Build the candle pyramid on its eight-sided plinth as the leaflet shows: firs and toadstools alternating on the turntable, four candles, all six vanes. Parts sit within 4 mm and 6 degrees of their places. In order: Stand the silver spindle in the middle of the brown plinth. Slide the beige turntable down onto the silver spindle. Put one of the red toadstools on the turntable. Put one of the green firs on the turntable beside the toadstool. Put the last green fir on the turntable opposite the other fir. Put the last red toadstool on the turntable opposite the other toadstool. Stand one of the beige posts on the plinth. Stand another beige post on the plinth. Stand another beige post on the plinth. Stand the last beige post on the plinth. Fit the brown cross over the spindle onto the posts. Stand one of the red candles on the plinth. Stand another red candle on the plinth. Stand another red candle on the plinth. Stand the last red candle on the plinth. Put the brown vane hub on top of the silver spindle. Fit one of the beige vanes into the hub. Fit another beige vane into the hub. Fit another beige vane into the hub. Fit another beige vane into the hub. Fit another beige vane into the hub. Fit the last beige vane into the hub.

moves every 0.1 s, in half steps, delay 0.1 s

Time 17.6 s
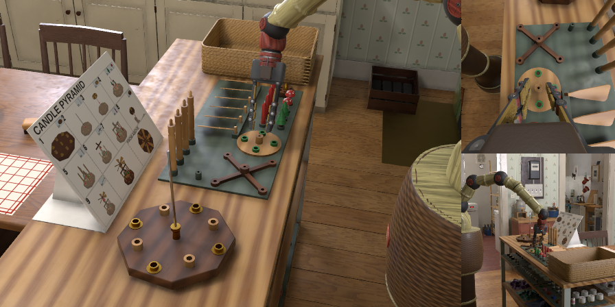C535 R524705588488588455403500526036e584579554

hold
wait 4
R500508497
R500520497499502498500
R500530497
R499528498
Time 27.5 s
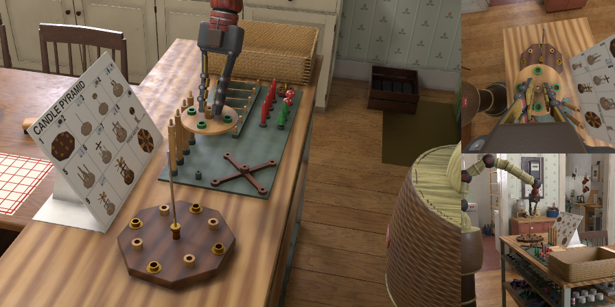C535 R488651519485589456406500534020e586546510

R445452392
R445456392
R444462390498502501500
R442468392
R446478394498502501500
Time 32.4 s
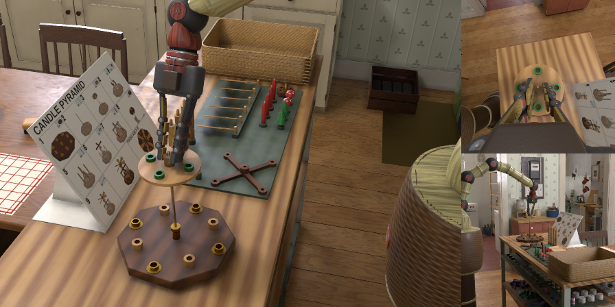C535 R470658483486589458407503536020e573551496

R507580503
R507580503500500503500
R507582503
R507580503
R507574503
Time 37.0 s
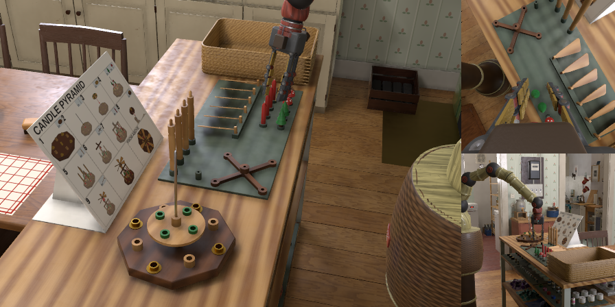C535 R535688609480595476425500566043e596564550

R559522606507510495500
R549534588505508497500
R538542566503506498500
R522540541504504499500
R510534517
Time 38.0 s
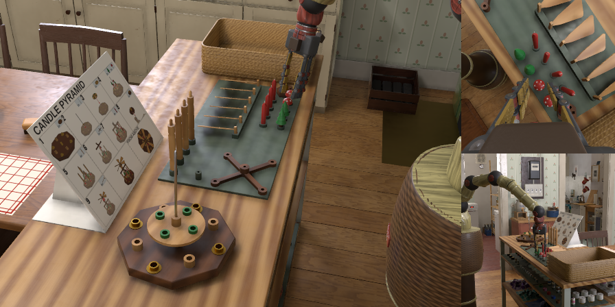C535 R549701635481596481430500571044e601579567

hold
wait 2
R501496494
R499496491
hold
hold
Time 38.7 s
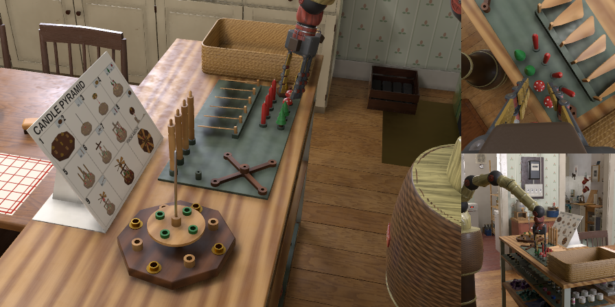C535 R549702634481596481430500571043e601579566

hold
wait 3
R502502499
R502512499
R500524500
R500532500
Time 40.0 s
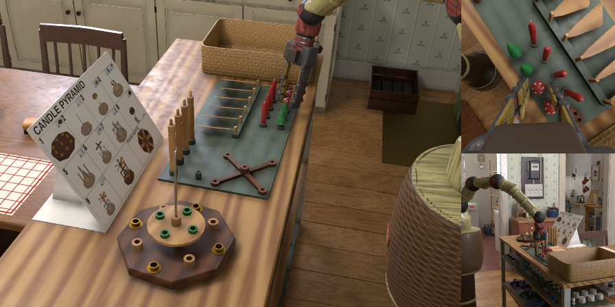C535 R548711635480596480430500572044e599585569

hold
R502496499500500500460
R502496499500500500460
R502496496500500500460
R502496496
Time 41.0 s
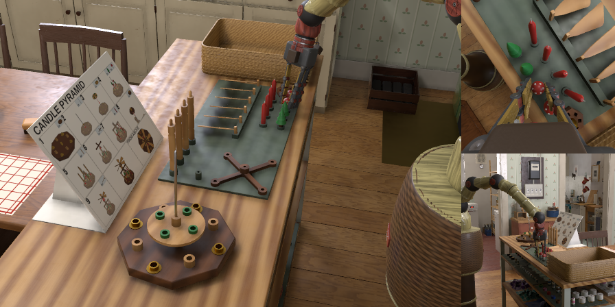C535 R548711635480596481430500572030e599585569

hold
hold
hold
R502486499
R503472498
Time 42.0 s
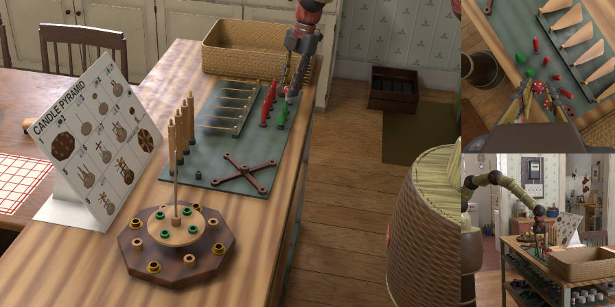C535 R547698632481596480428500569029e600576565

R446450408500470500500
R440472395498468501500
R439482394497466500500
R439490394497464500500
R438490397498464501500
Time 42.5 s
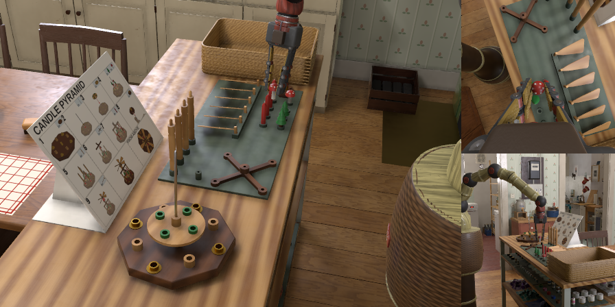C535 R533686609487596476412500548029e593566551

R439490394498466501500
R439488394498466501500
R439490394498466501500
R437490395498466501500
R437490395498466501500
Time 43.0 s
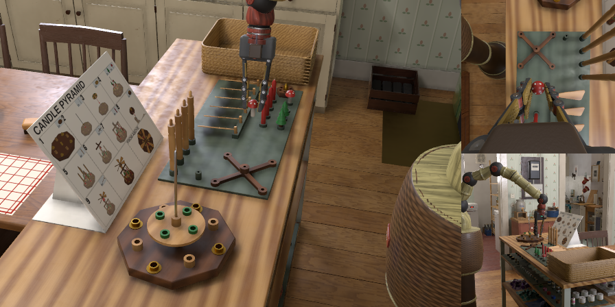C535 R516685580496596473401500517029e584562538

R437490395498466501500
R440490395498466501500
R440490395498464501500
R438490397498466501500
R439490394500466500500
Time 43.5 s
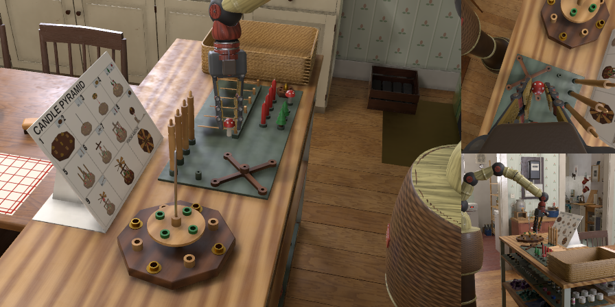C535 R501683555504596473401501488029e573562525

R439492394500466500500
R437490395498466501500
R438490397497466500500
R439490398498466501500
R439492398498466501500
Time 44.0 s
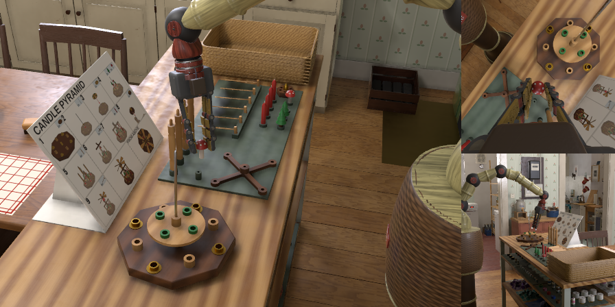C535 R483681527513596475410501457029e561566511

R439492398498466501500
R439498398498466501500
R443506403498468501500
R455520419498474501500
R465532441498480501500
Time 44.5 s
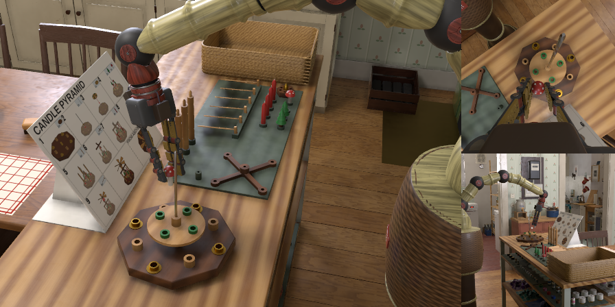C535 R467681499521596481428502430029e548576497

R481534467498488501500
R492530486498494501500
R500518497
R503508500
R503500500
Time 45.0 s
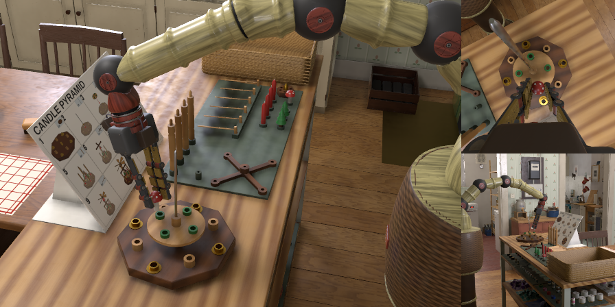C535 R459690487524596483439501421029e542585492

hold
hold
hold
hold
hold
R505496504
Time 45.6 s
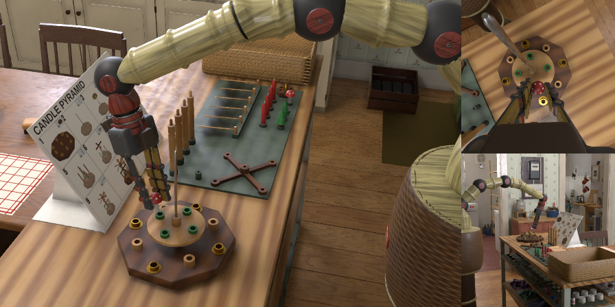C535 R459690487523596483439501421029e542585492

R506496505
R505496507
hold
hold
hold
hold
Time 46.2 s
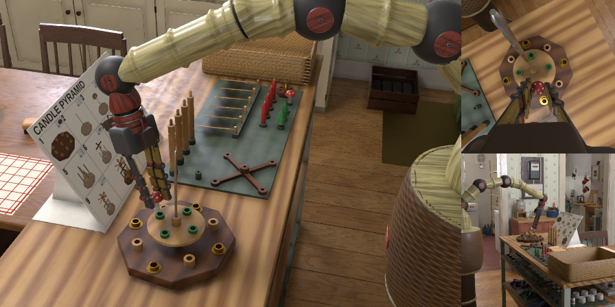C535 R460690488523596483439501421029e542585492

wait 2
R511500502501500504500
R516504506500500507500
R513506505
R507506503
R503508500
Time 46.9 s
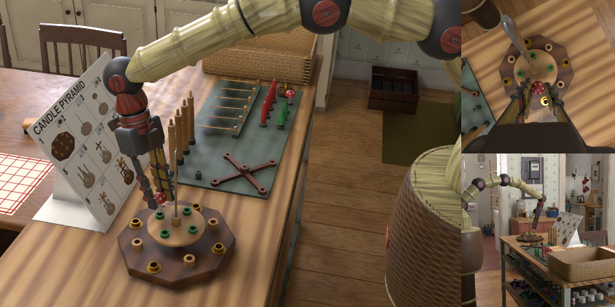C535 R461691488520596483439499421029e544582492

R500504500
R503502500
R506502501
R506506501
R504510502
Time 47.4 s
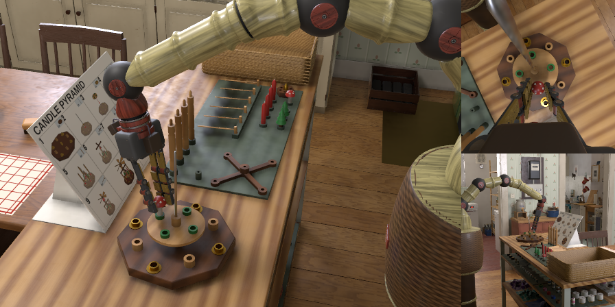C535 R461694488520596483439499421029e544583492

R506510501
hold
hold
R507498500
R507494500
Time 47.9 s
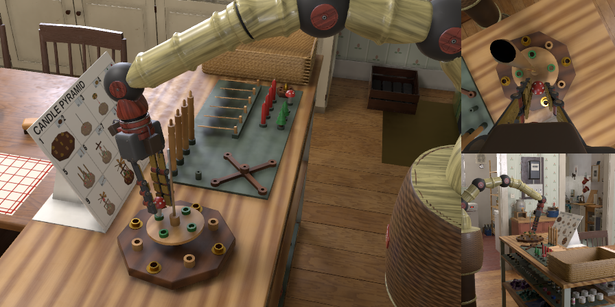C535 R461695488520597483438499421029e543584492

R506488501
R506482501500500500500
R504482502
R503488500
hold
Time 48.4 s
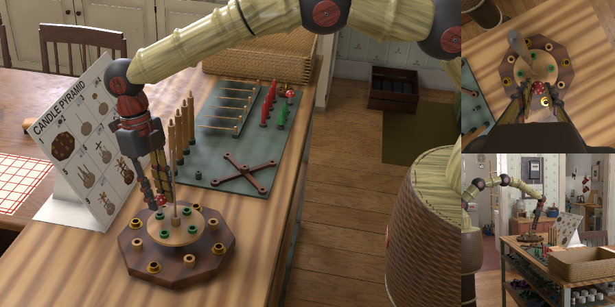C535 R462692488520597484438499421029e544582492

R501496502
hold
hold
hold
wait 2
R502498503499500496500
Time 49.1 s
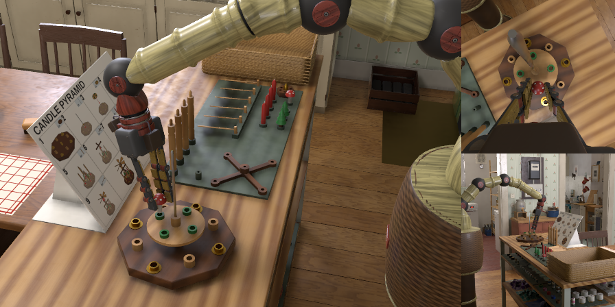C535 R461692488520597483438499421029e544582492

R501498504497500492500
R502502503497500492500
R502502503
R504502502
R506500501
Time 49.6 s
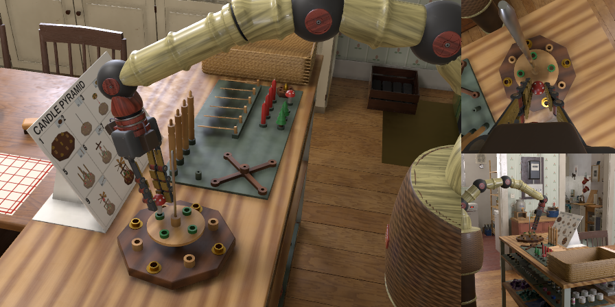C535 R461693489525595482439501421029e542586493

R504502499
R503504500
R501508502
R502510503
R506508501
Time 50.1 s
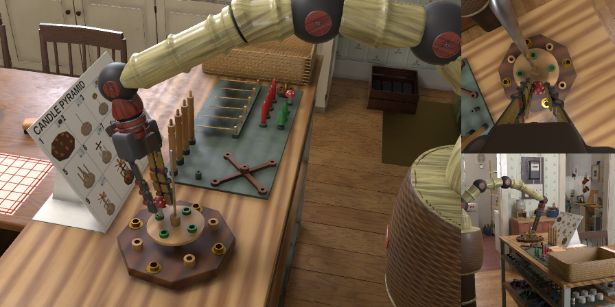C535 R461694489524595482439501421029e541587493

hold
hold
R507500500
R507494500
R507488500
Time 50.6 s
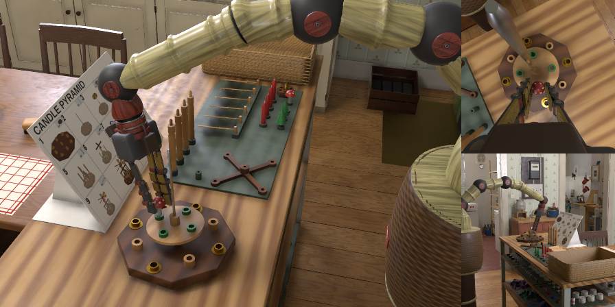C535 R461695489524595482439501421029e541587493

R506482501
R504482502
hold
R503494500
hold
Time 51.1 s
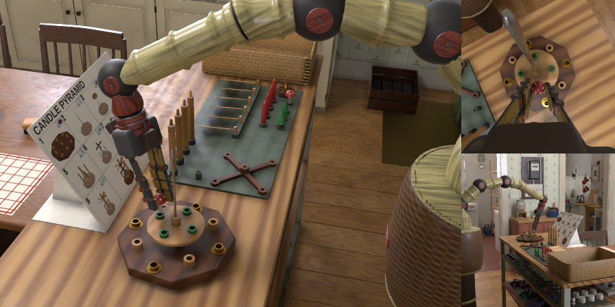C535 R461692489525595482439501421029e542585493

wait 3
R504496502
hold
hold
R506498501
R506500501
R506502501497500500500
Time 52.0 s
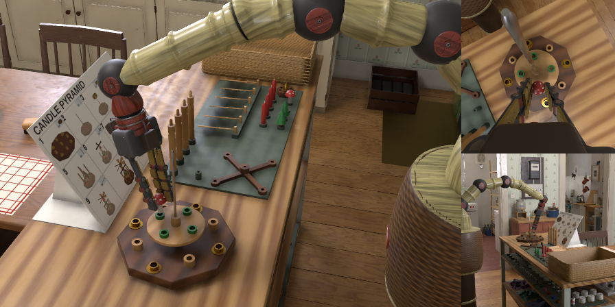C535 R461692488525595482439501421029e542585493

R503504500
R504506502
R504506502
R504506502
R504508502
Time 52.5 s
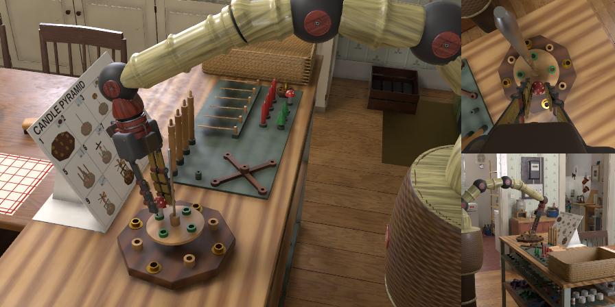C535 R461694488525595481438501421029e541587493

hold
hold
hold
R506502501
R506496501
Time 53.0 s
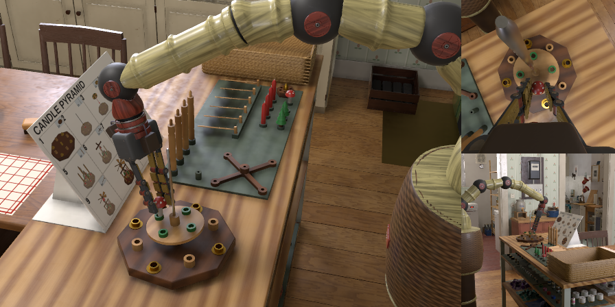C535 R461695489525595481438500421029e541587494

R506488501
R504482502
R504482502
R506488501
hold
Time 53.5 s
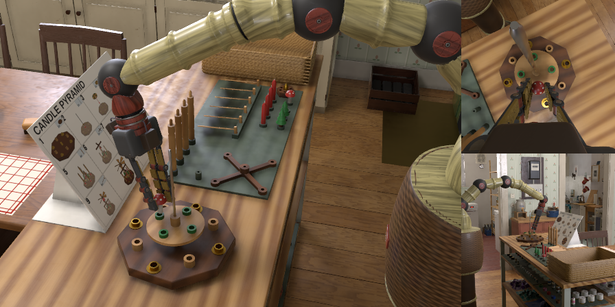C535 R461692489525595481439501421029e542586493

hold
R501496502
hold
hold
hold
hold
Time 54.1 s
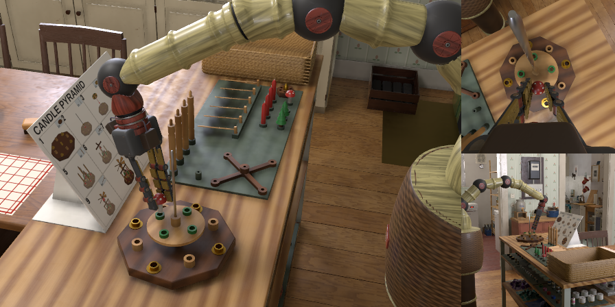C535 R461692488525595481439501421029e542586493

hold
R503498500
R503500500
R503504500
R504506502
R504506502
R504506502501500502500
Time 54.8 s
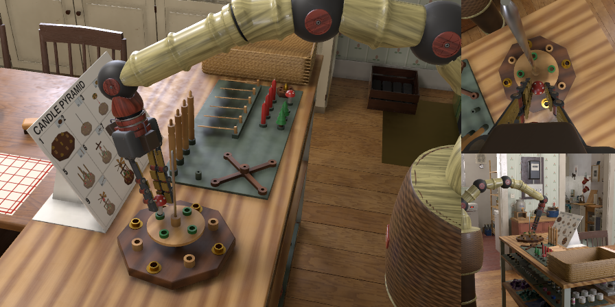C535 R461693488525595481439501421029e541586493

R503508500
R504508499
hold
hold
R506504501
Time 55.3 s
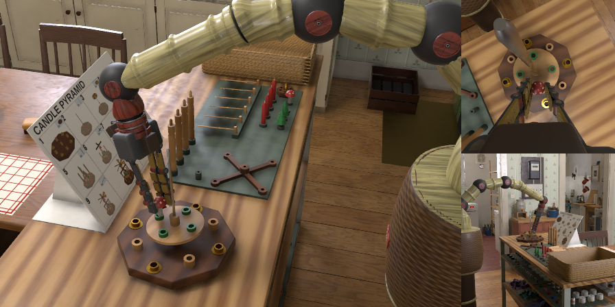C535 R461695488524595482439501421029e541587493

R506500501
R504498502
R501498502
hold
R501498502500500500500
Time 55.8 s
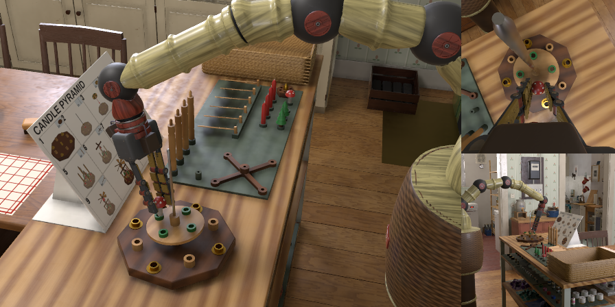C535 R461694488525595482439501421029e541587493

R501500502
R501502502
R502504503
R504508502
hold
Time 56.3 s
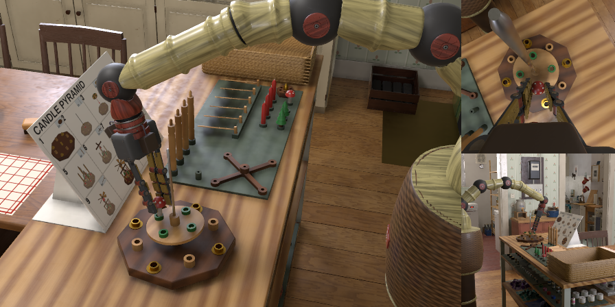C535 R461695488525595481439501421029e540588493

hold
R504500502
R504492502
R503486500
R504482499
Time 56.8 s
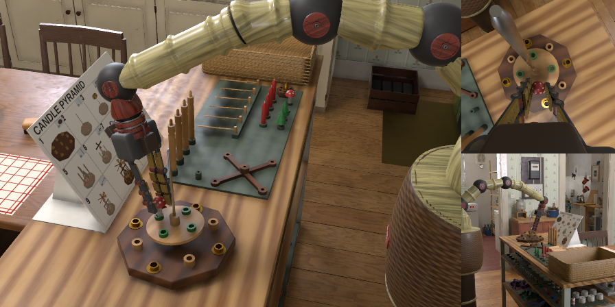C535 R461694489525595482439501421029e541588493

R504486499
R506496501
hold
hold
hold
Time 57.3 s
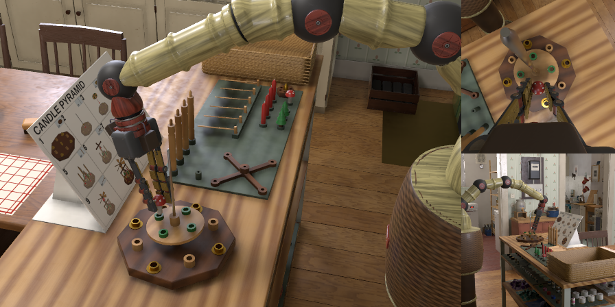C535 R461693488525595482439501421029e541586493

hold
hold
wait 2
R501498502
R500498503
R501500504
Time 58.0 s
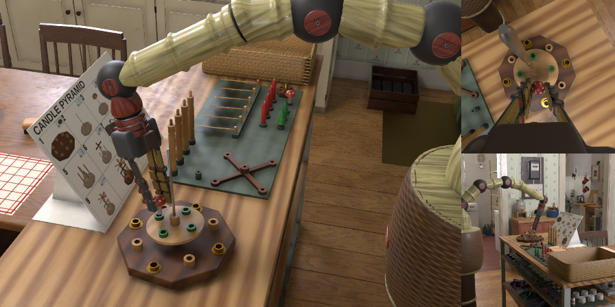C535 R461693488525595482439501421029e541587493

R502500503
R504500502
R503500500
R503500500
R503502500
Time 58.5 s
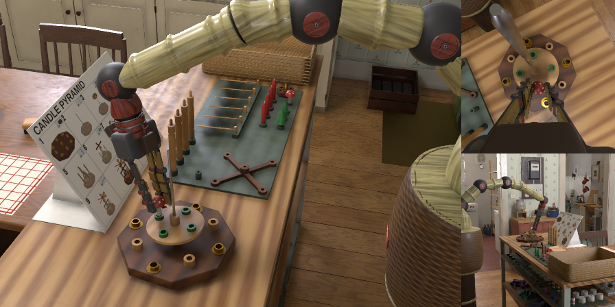C535 R460694489525595482439501421029e541587493

R504506502
R506508501
hold
R503498500
hold
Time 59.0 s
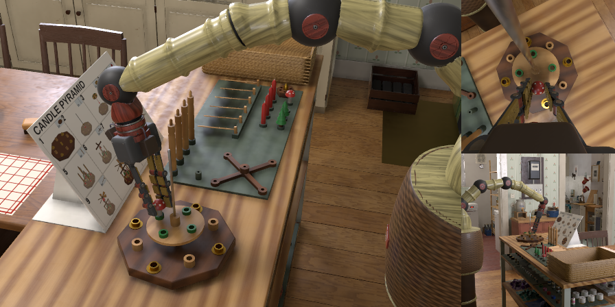C535 R461696489525595482439501421029e540588493

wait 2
R502496499
R502494496
R501494494
R501494494500500500514
hold
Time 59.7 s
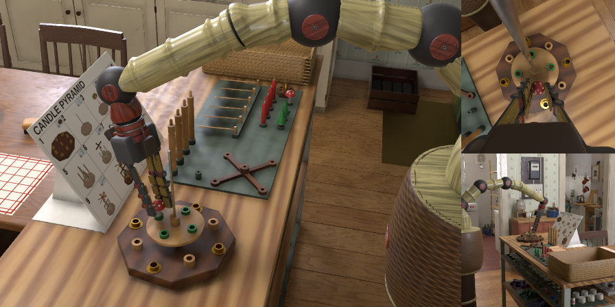C535 R460696488525595482439501421029e540588493

hold
hold
hold
hold
hold
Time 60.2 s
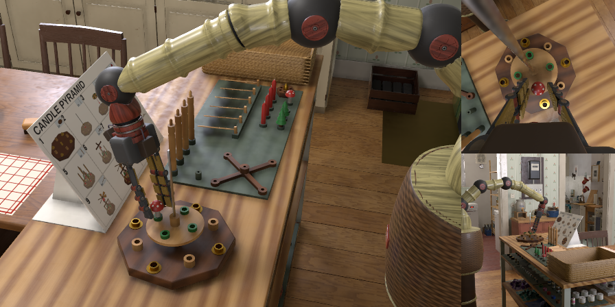C535 R460696487525595482439501421043e540589493

hold
hold
hold
hold
hold
